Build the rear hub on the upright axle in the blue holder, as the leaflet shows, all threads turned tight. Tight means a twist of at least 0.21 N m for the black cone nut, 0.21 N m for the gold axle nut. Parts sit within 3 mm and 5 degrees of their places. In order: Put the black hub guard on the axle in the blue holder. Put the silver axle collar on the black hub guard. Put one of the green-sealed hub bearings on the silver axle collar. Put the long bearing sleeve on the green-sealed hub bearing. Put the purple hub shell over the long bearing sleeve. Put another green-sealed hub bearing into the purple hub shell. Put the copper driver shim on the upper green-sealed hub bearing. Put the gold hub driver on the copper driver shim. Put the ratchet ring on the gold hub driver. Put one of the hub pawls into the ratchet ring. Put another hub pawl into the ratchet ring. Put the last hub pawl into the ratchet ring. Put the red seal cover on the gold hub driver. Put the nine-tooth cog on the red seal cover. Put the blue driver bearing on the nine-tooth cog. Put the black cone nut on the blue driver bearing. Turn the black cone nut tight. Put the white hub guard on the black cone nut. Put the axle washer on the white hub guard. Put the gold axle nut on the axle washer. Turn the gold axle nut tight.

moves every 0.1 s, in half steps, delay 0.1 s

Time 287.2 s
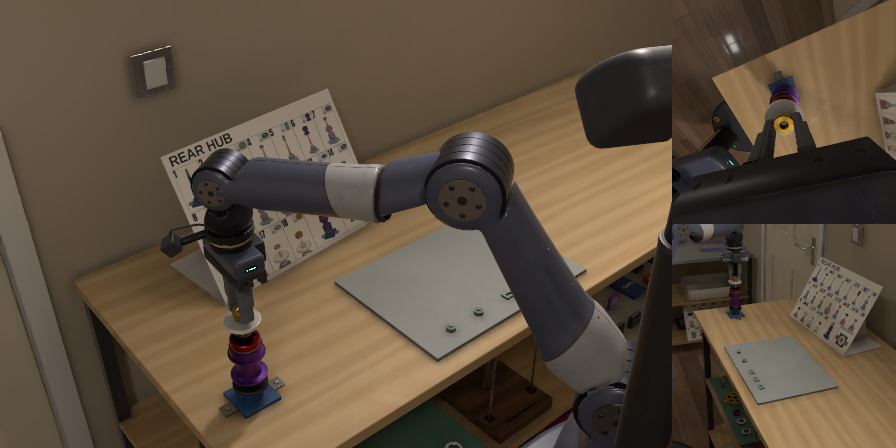C532 R455689488501600500464500593027e533619462

R502500500500608500500
R502500502500610500500
R502498502500612500500
R502498502500610500500
R502498502500608498500
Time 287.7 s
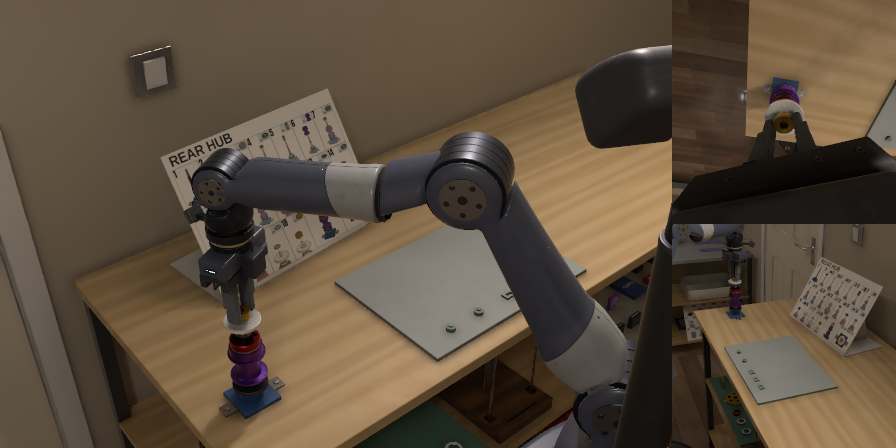C532 R455689488500600499561501579027e534619462

R502500502500612498500
R502500502502612498500
R502500502502610498500
R502498502502610498500
R502498502502610498500
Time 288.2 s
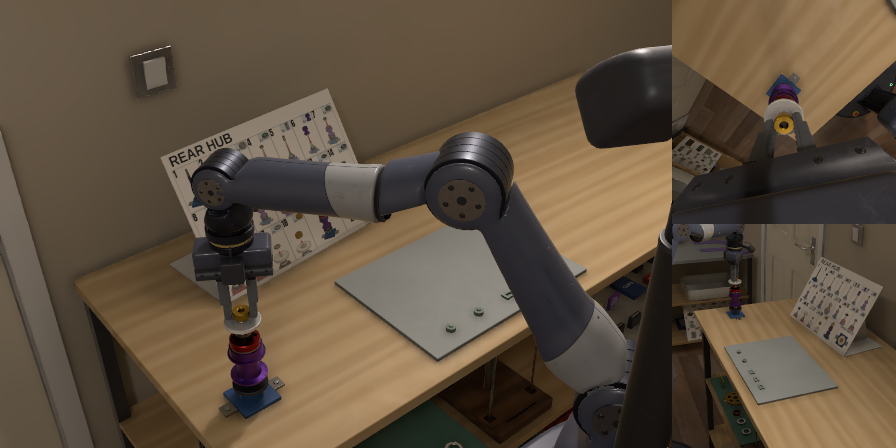C532 R455689488500600499599499486027e533619462

R502498502502608498500
R504498502502608500500
R504498502502610500500
R504498502500612498500
R504498502500610498500
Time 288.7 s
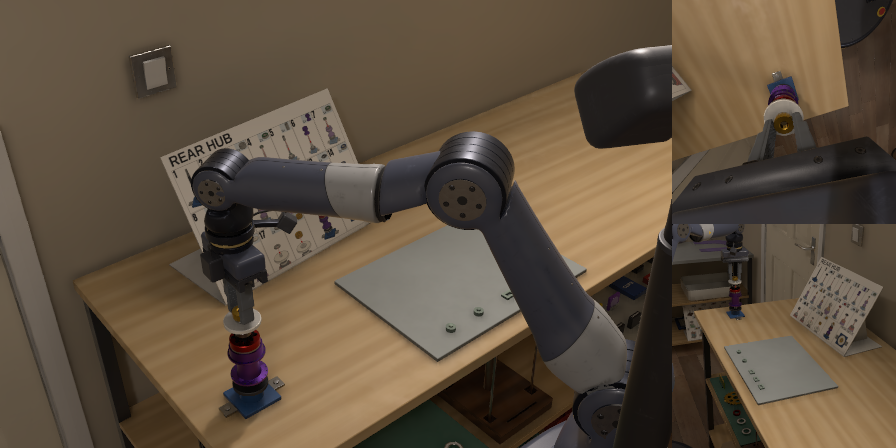C532 R455689488500600499539499408027e534619462

R504498502500586498500
R504498500500542500500
hold
hold
R504498502500500500510
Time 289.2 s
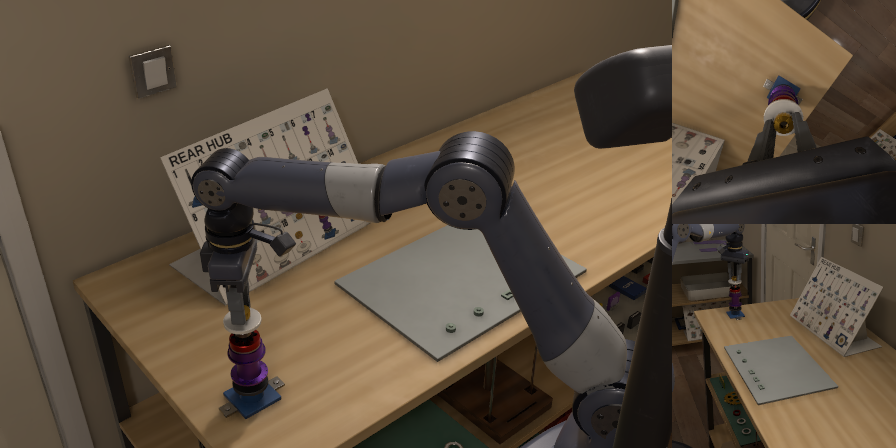C532 R454689488500600499490499400027e534619462

R504498502500500500508
hold
hold
R502500498500492500500
R502500498500454500500
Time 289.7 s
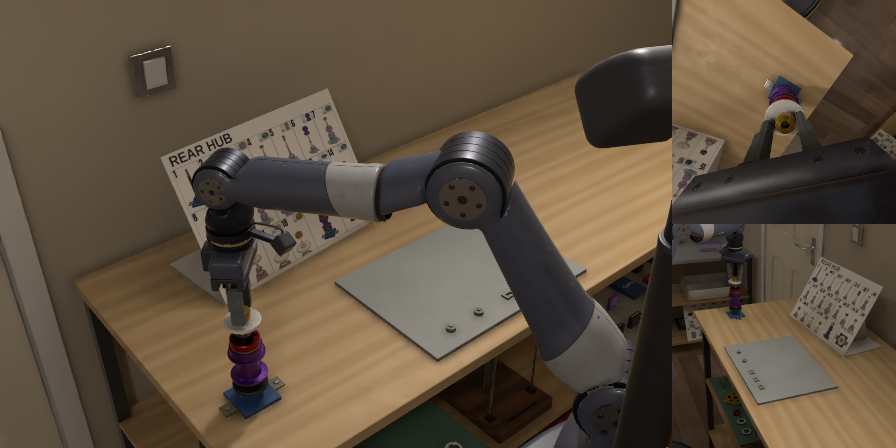C532 R455689489500600499492499400035e534619462

R502498500500412500500
R502496500500394502500
R502498500500392502500
R504498500500390502500
R502498500500390500500
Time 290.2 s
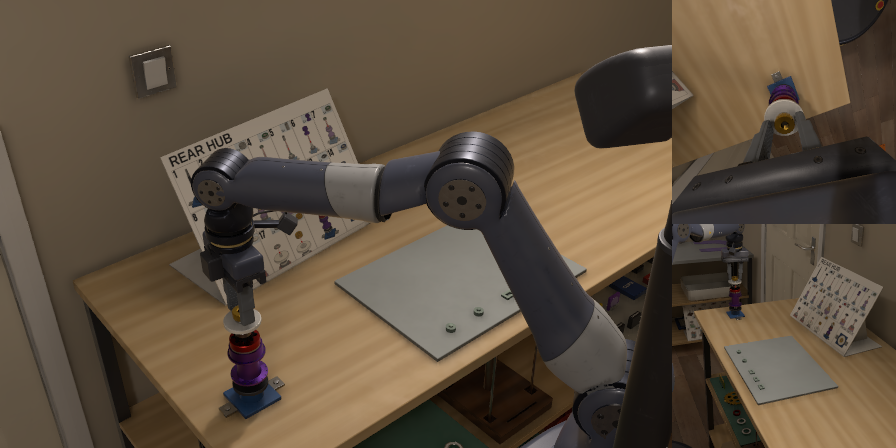C532 R455689489500600499569499427035e534619462

R502498500500390500500
R502500498498392500500
R504498500498390502500
R504498500500390502500
R504498500500388502500
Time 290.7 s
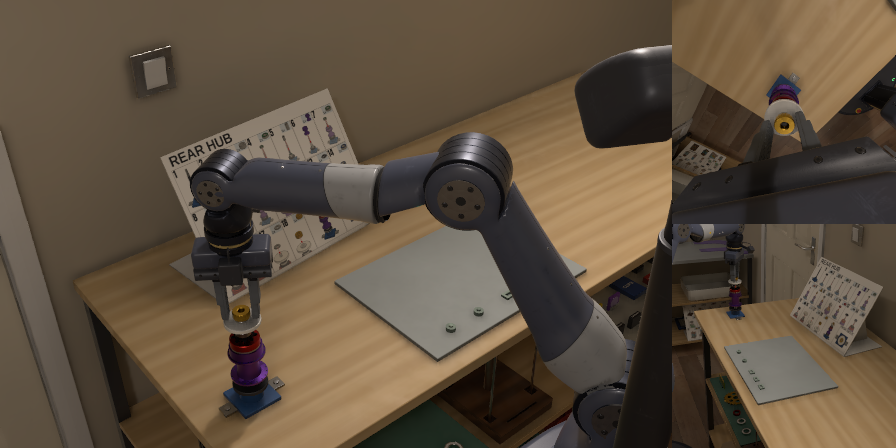C532 R455689489500600499597500523035e534619462

R502498500500392500500
R502498500500392500500
R502498500500390500500
R502498500498390502500
R504498500498390502500
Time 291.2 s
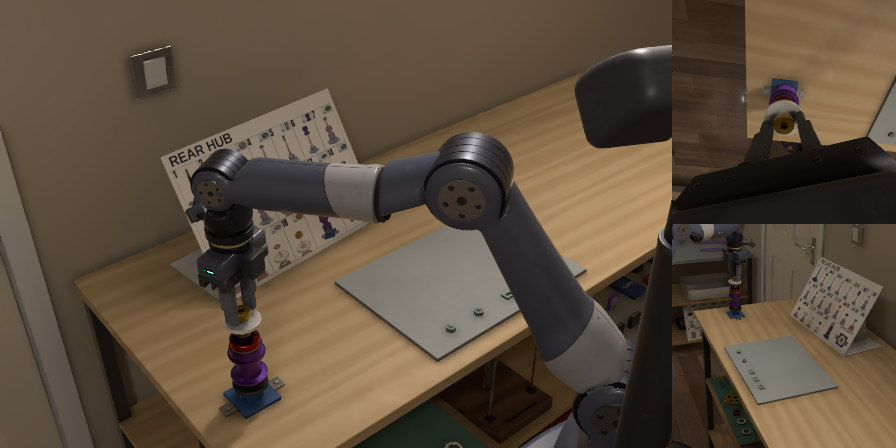C532 R454689489501600500529500596035e533619462

R504498500500390500500
R502498500500390500500
R502498500500392502500
R504498500500390502500
R504498500500390502500
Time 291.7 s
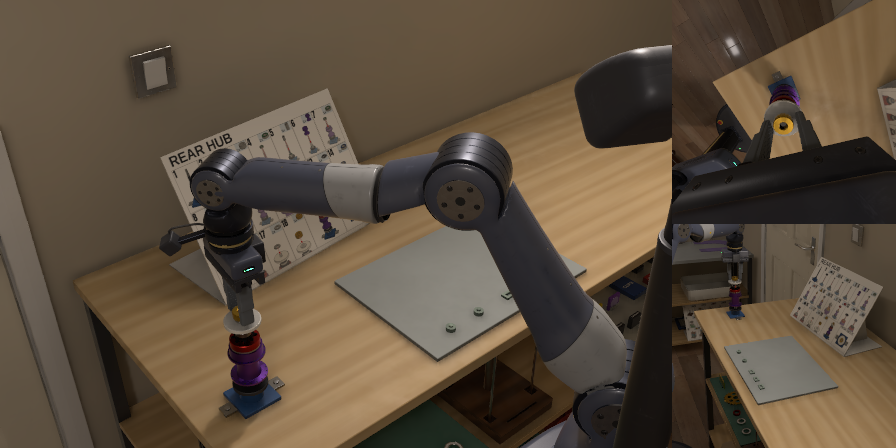C532 R455689489500600499425501567035e534619462

R502498500500390500500
R502498500500390500500
R502498498500390502500
R504498500500392502500
R504498500500390500500
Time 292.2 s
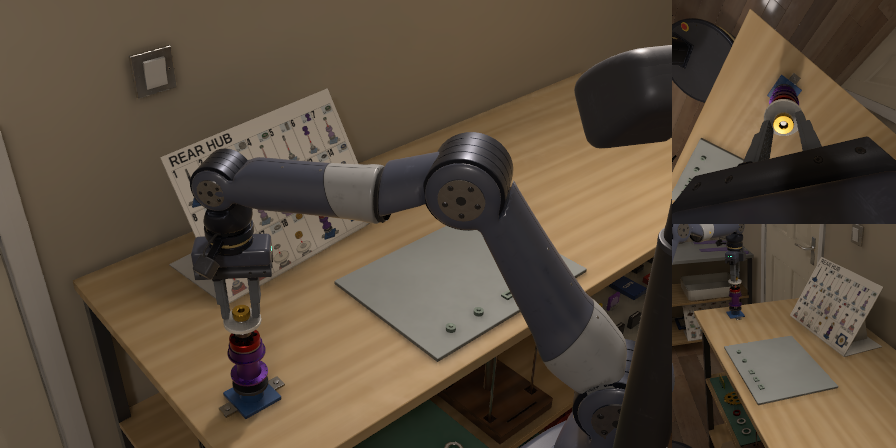C532 R455689488500600500402500479035e534619462

R502500500500388500500
R502498500498398502500
R502498500498438502500
R502498500500478500500
hold
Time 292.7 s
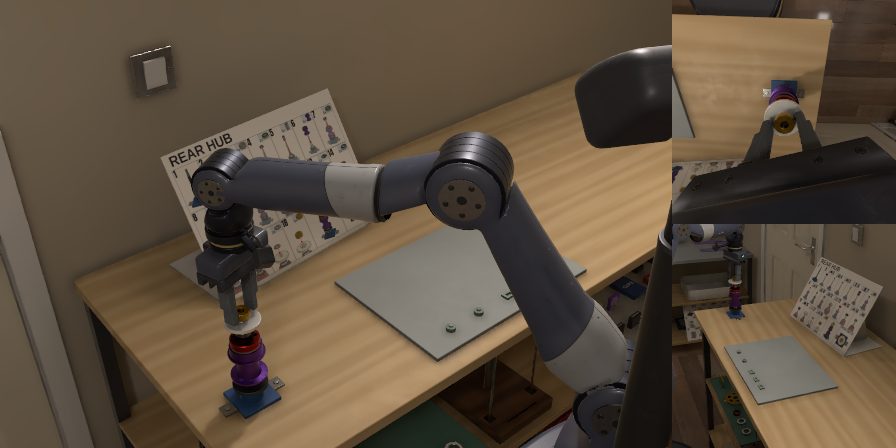C532 R455689489500600499447499415035e533619462

R504498500500500500465
hold
hold
hold
R504498500500508500500
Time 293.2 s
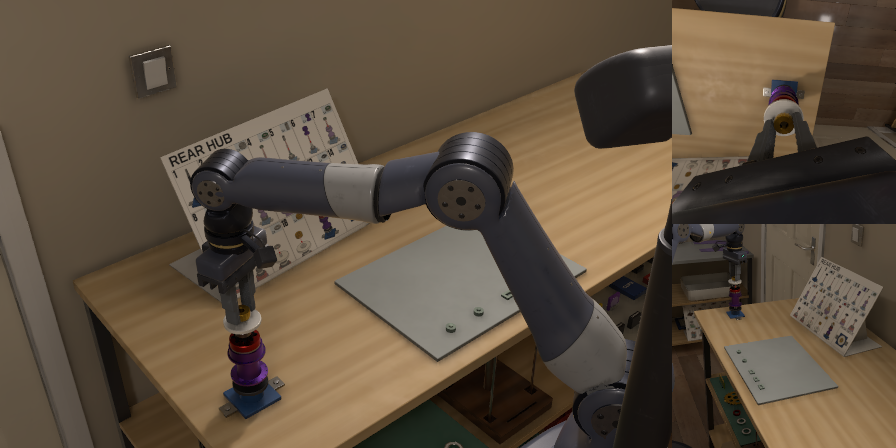C532 R454689488501600499448500415027e533619462

R504498500500546500500
R504498500502588500500
R504498500502606500500
R504498500500610498500
R504498500500612498500
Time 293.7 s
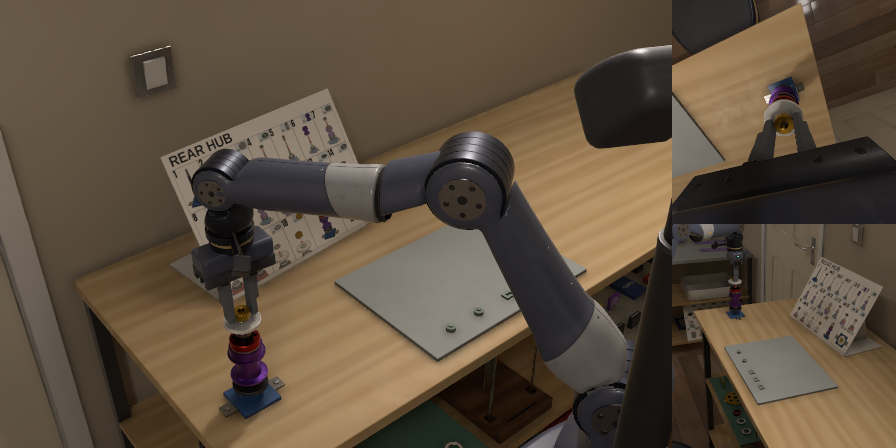C532 R455689488500600499404500474027e534619462

R502498500500612498500
R502498500500610498500
R502498500500610498500
R502498500500610498500
R502498500500608498500
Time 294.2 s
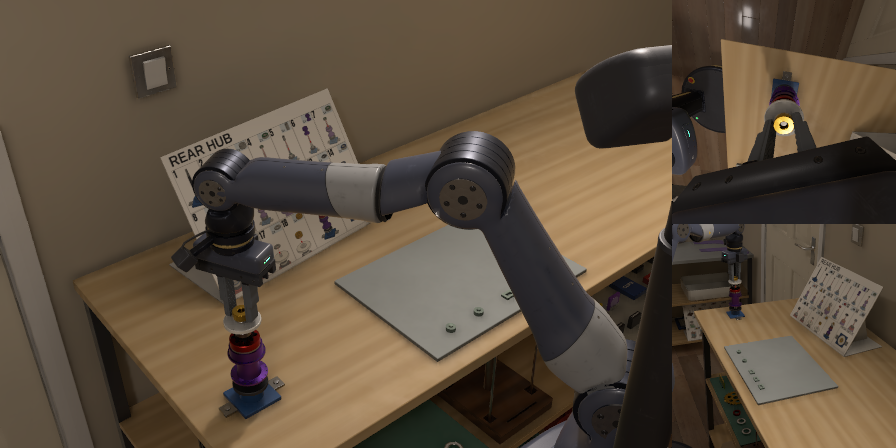C532 R455689488500600499429500570027e534619462

R502498500500610498500
R502498500500612498500
R502498500500612498500
R502498500500610500500
R502498502500608500500
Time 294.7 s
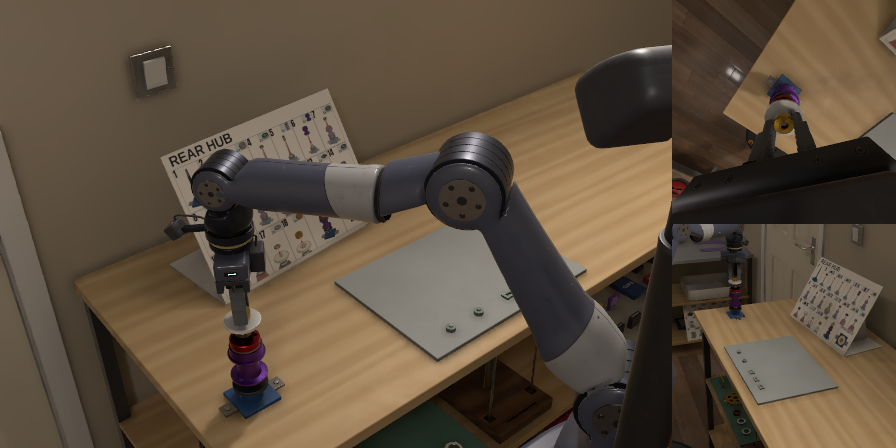C532 R455689488501600499525501597027e533619462

R502498502500608500500
R502498502502610500500
R502498502502612500500
R502498502502610498500
R502498502502610498500
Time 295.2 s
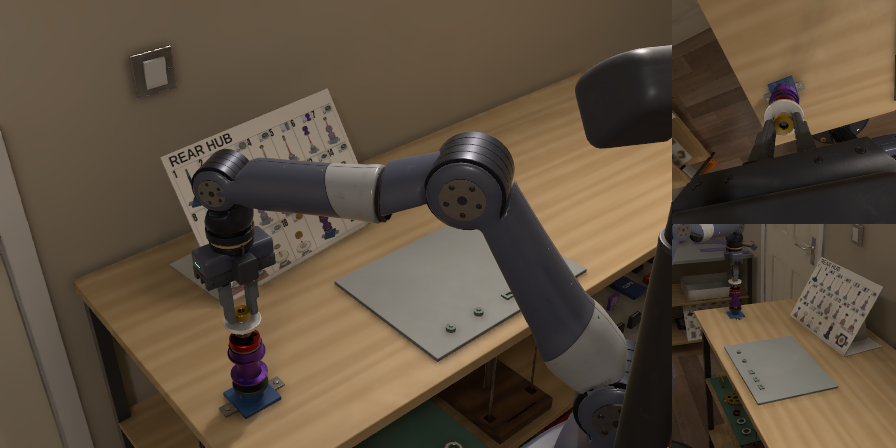C532 R455689488500600499596500528027e533619462

R502498502502610498500
R502498502500612500500
R502498502500610500500
R504498502502610498500
R504498502502612498500
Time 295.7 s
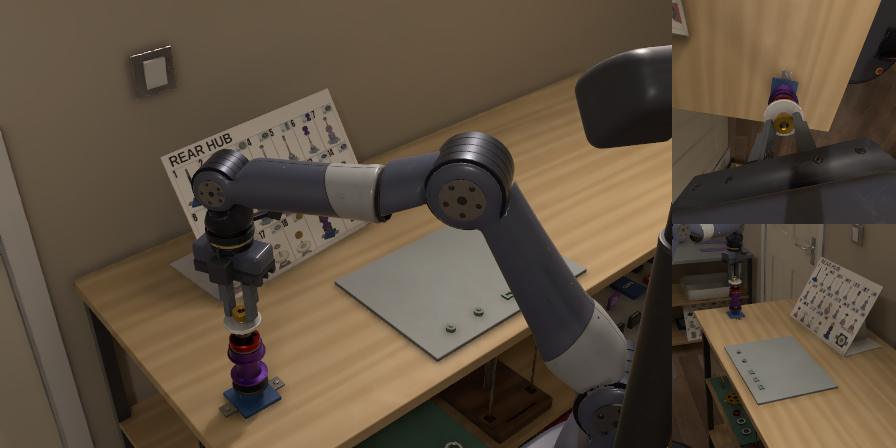C532 R455689488500600499580499439027e534619462

R504498502500610498500
R504498502500608500500
R504498502500604500500
R504498502500564498500
R504498500500522498500
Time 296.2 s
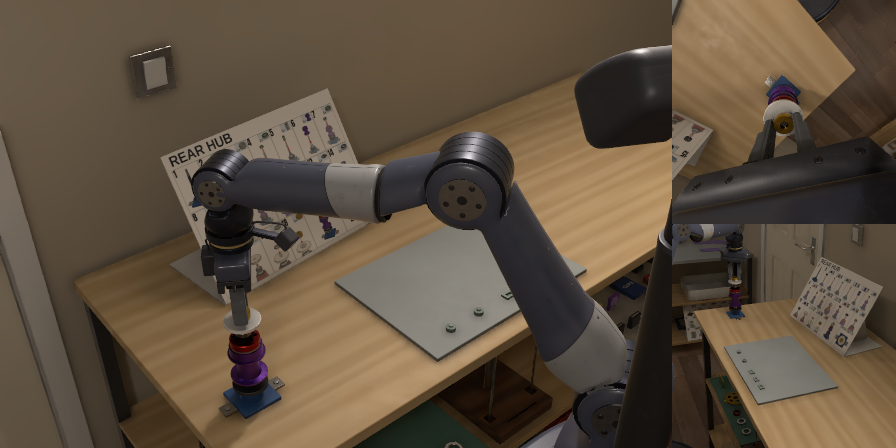C532 R454689488500600499494499400027e533619462

hold
hold
R504498502500500500510
R504498502500500500508
R502498500
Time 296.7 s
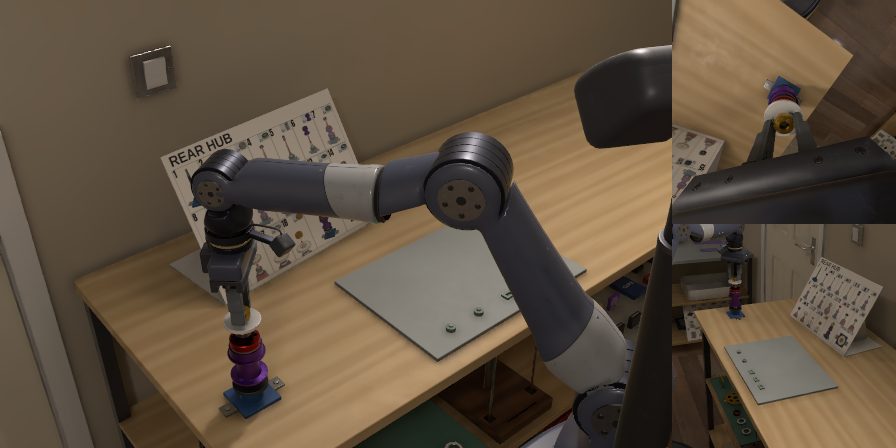C532 R455689489501600499489499401035e533619462

hold
R502498498500492500500
R502498498500452502500
R502498500500412502500
R504498500500394500500
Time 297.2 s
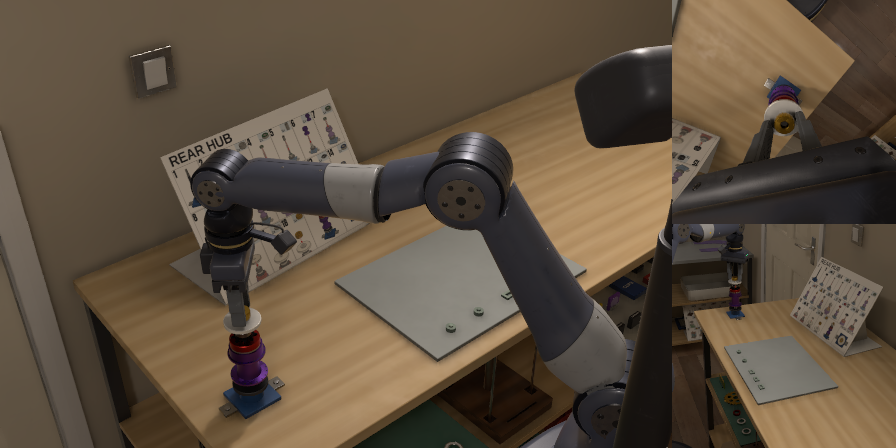C532 R454689488500600499514499401035e533619462

R504498500500390500500
R502498500500392502500
R502498500500390502500
R504498500498390502500
R504498500498390500500
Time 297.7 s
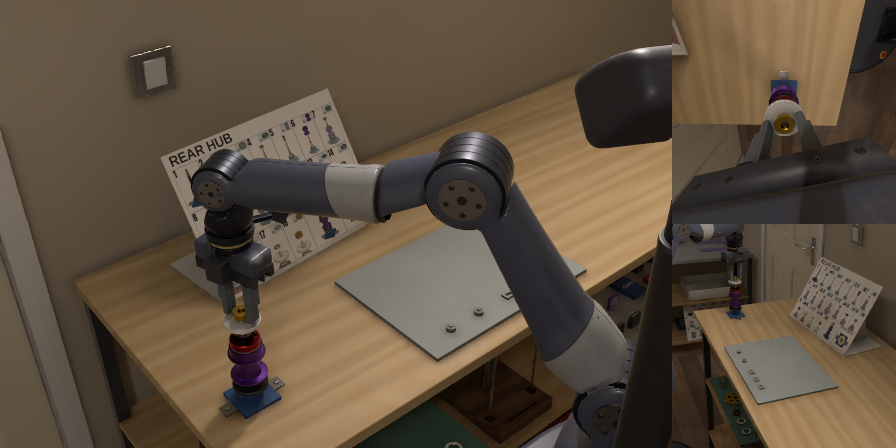C532 R455689488500600499596500472035e534619462

R502498500500392500500
R502500500500388502500
R502498500500390502500
R504498500500390500500
R502498500500392500500
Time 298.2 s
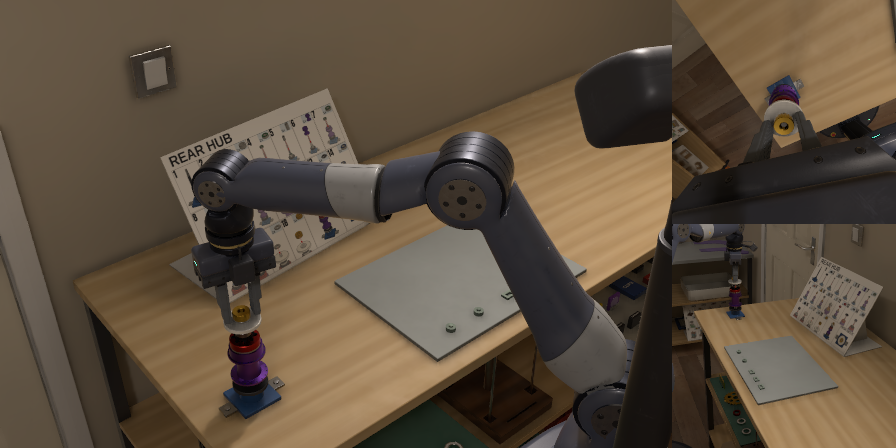C532 R455689489500600500573500568035e533619462

R502498500498390500500
R504498500498390502500
R504498500500390502500
R504498500500390502500
R502498498500390500500
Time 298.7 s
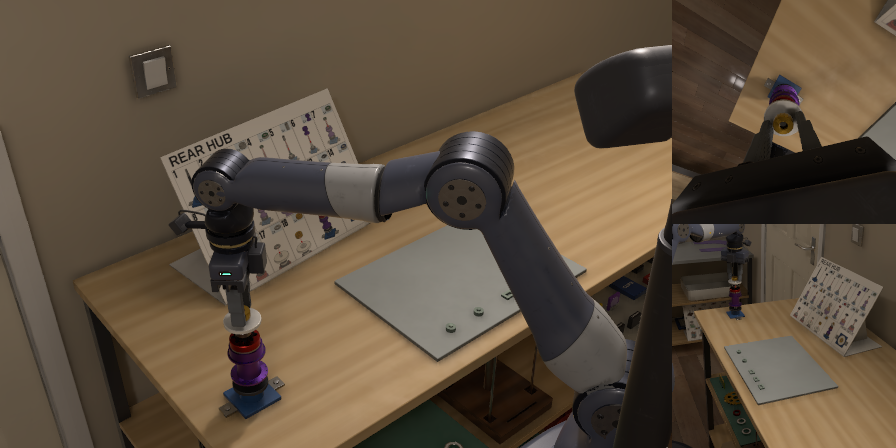C532 R455689489500600499488501599035e534619462

R502498500500392500500
R502498500500390502500
R502498500500388502500
R504498500500390500500
R504498500500392500500
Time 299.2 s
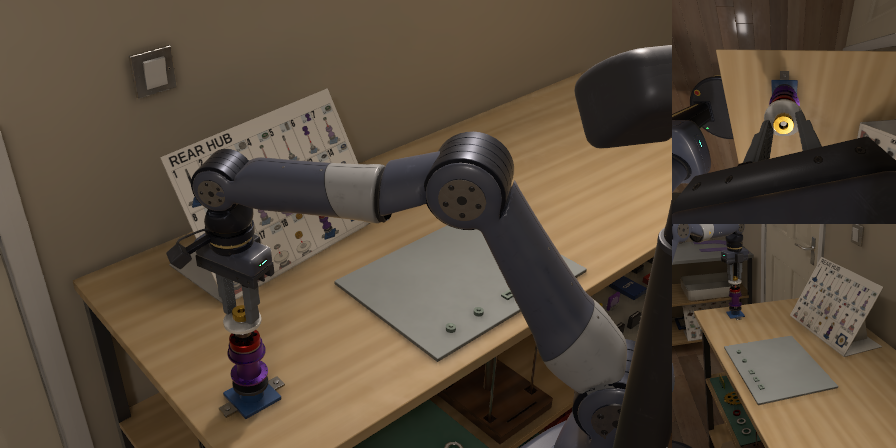C532 R455689488500600499408501540035e533619462

R502498500500390502500
R502498500500392502500
R502498500500390500500
R502498500498390500500
R502498500498396502500
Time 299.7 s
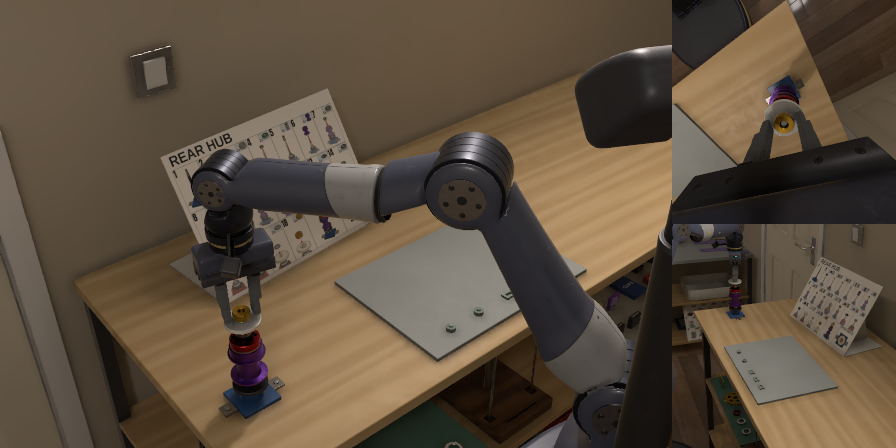C532 R454689489501600500419501441035e533619462

R504498500500436502500
R504498500500478500500
hold
R502500500500500500465
hold
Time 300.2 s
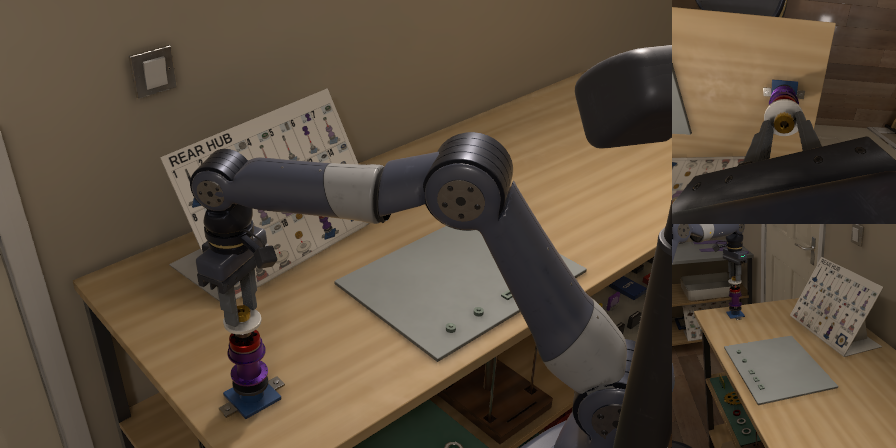C532 R454689489501600499448500415035e533619462

hold
hold
R504498500500508500500
R504498500500548500500
R504498500500588500500
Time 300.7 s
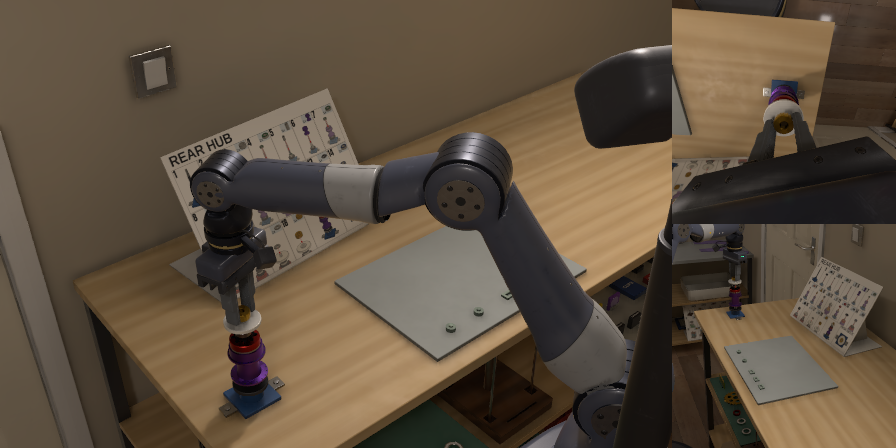C532 R454689488501600499442500418027e533619462

R504498500502606500500
R504498500502608498500
R504498500500610498500
R502498500500610498500
R502498500500608498500
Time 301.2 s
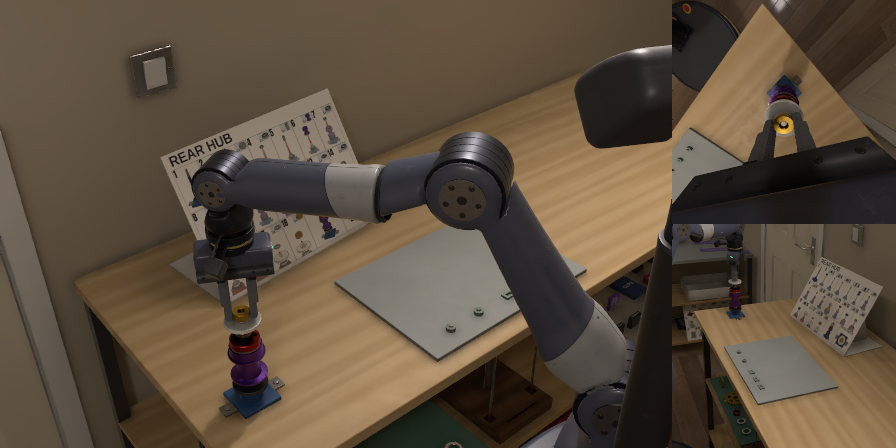C532 R455689489500600499400500505027e534619462

R502498500500610498500
R502498500500612498500
R502498500500610498500
R502498500500610500500
R502498500500610500500
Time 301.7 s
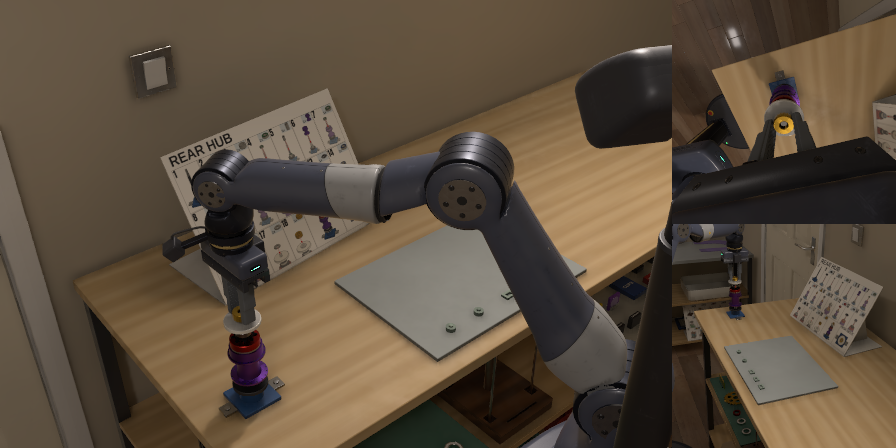C532 R455689488501600499454501589027e534619462

R502498500500610500500
R502498500500612500500
R502498502500610498500
R502498502500608498500
R502498502502610500500
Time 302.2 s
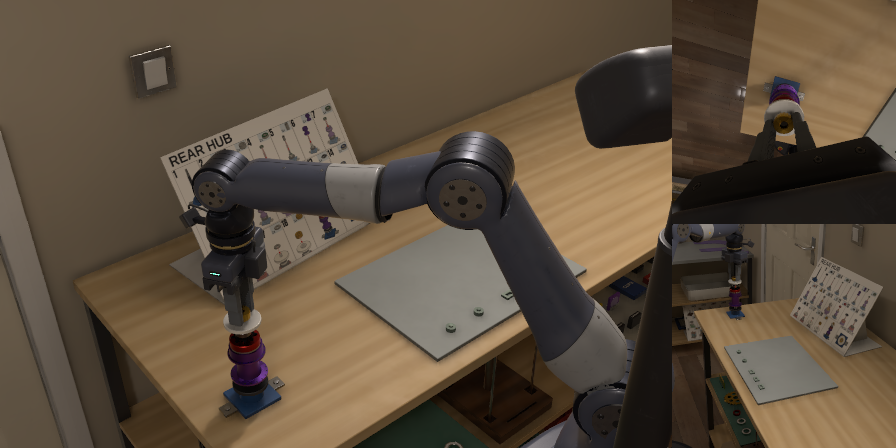C532 R455689488501600499562501579027e533619462

R502498502502608500500
R502498502502610498500
R502498502502612498500
R502498502502610498500
R502498502502608500500
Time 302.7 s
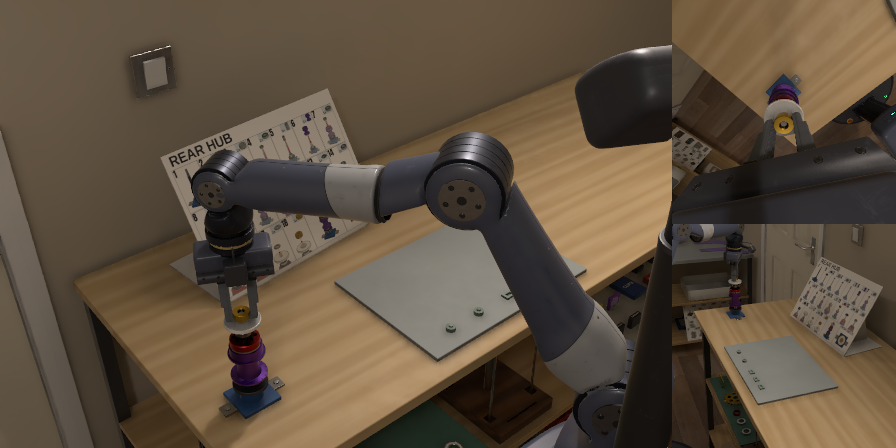C532 R455689488500600499600500497026e533619462

R502498502500610500500
R504498502500610500500
R504498502502610498500
R504498502500610498500
R504498502500612498500
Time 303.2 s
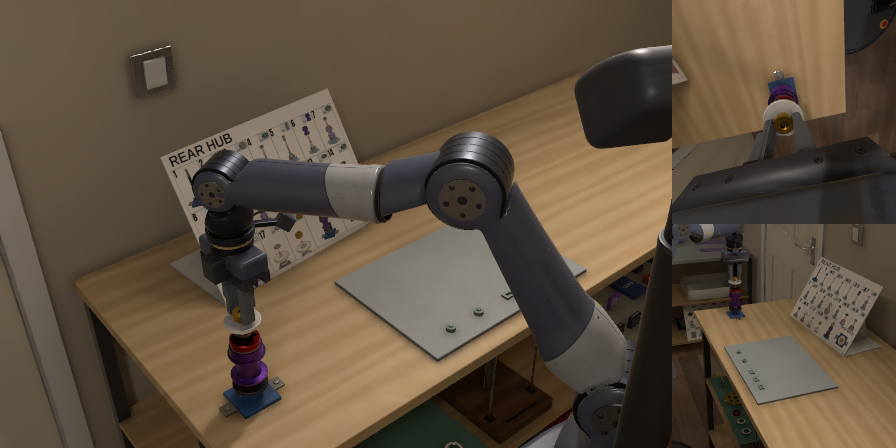C532 R454689488500600499548499412026e533619462

R504498502500602498500
R504498502500562500500
R504498500502522500500
hold
hold
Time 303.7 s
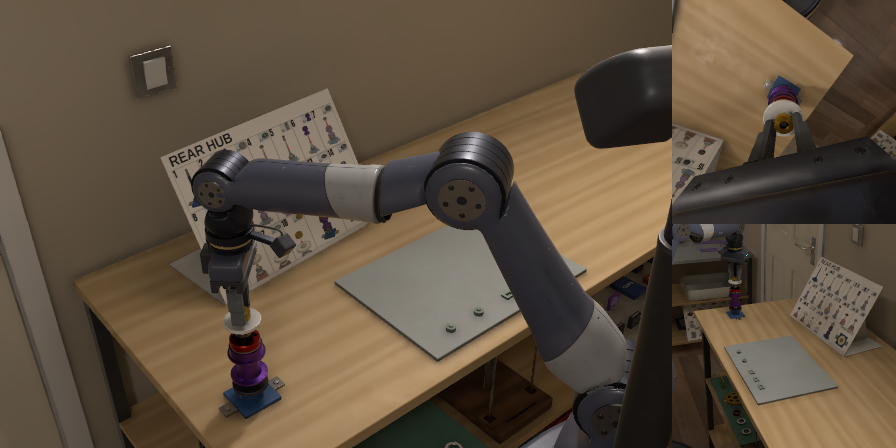C532 R454689488500600500490500401026e534619462

R504498502500498500510
R504498502500498500509
hold
R502498498
R502498498500494500500
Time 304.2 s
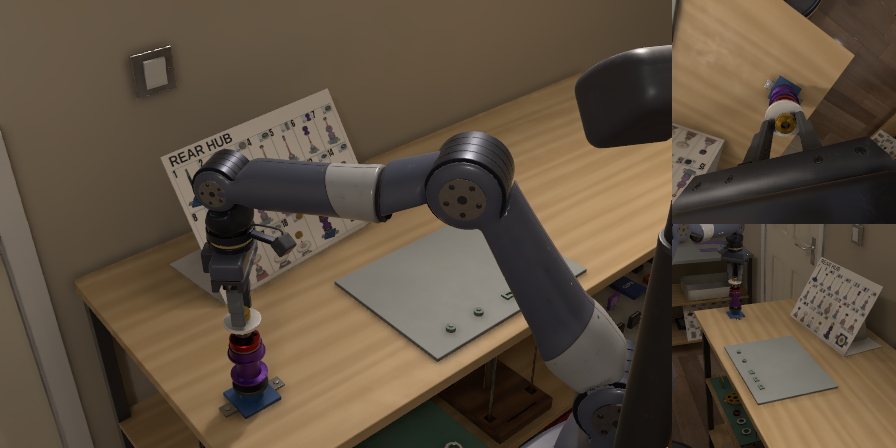C532 R455689489500600500491500400035e534619462

R502498500500456500500
R502498500500414500500
R502498500500394500500
R504498500498392502500
R504498500498390502500
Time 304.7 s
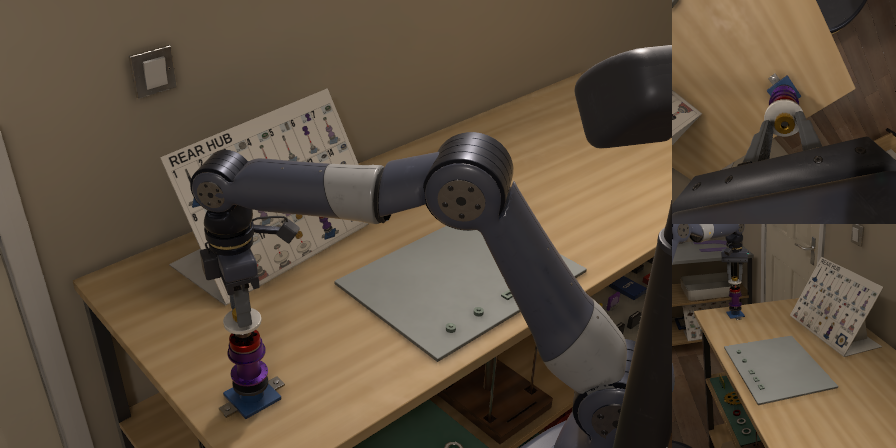C532 R454689489501600500552499415035e533619462

R502498500500392502500
R502498498500392500500
R504498500500392500500
R502498500500392502500
R502498500498392502500
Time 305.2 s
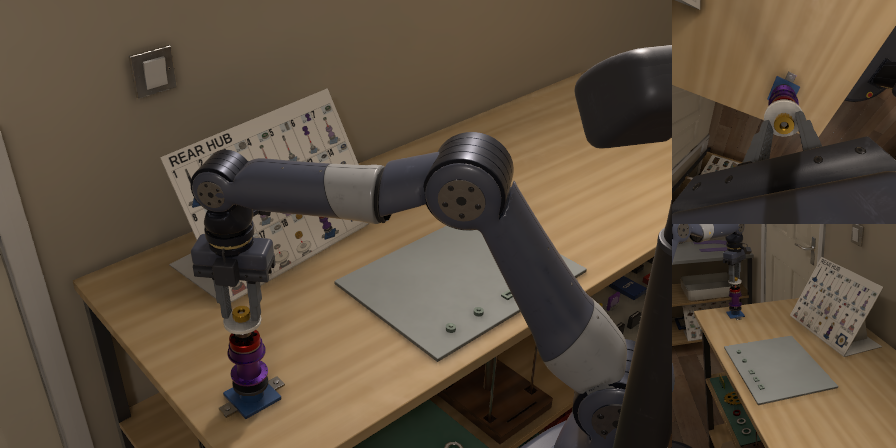C532 R455689489500600500600500500035e534619462

R502498500498390500500
R504498500500392500500
R504498500500390502500
R504498500500390502500
R502498500500392500500
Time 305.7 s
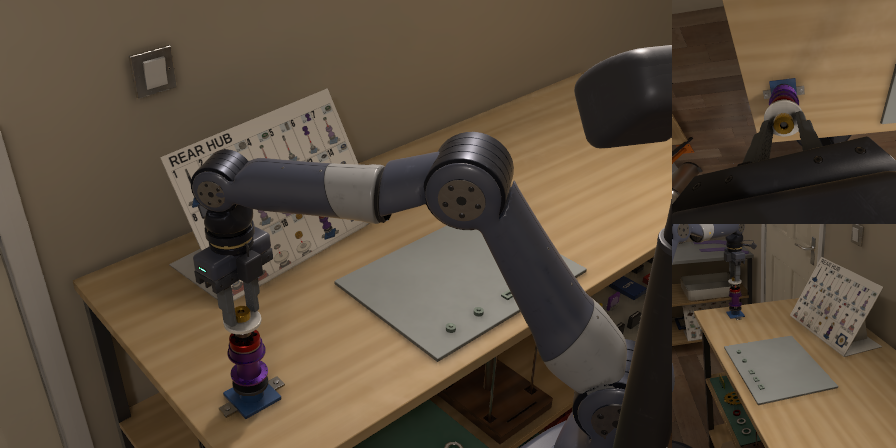C532 R455689489500600499542501591035e534619462

R502498500500392500500
R502500500500392502500
R504498500500392502500
R504498500500392500500
R502498500500392500500
